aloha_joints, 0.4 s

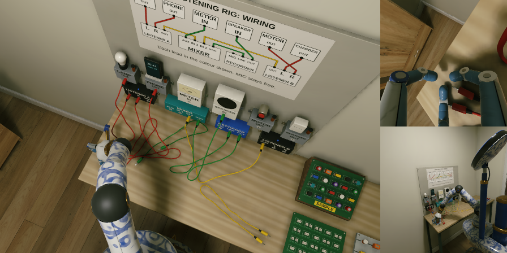R joints -37 35 -4 107 63 35 69, 427 392 15, -3 56 -83, 4 -83 -56, 26, tips 0 -21 132, 18 10 132, -18 10 133. Torso joints 461. Base. Camera 199 -93 1282, 35 13 -93, 38 -92 1
[-0.646, 0.612, -0.069, 1.870, 1.092, 0.619, 1.207, 0.18, 0.000, -0.021, 0.132, 0.018, 0.010, 0.132, -0.018, 0.010, 0.133, 0.461, 0.000, 0.000, 0.000]

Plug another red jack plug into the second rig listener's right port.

[-0.600, 0.601, -0.066, 1.908, 1.105, 0.628, 1.146, 0.18, 0.000, -0.021, 0.132, 0.018, 0.010, 0.132, -0.017, 0.010, 0.133, 0.461, 0.000, 0.000, 0.000]
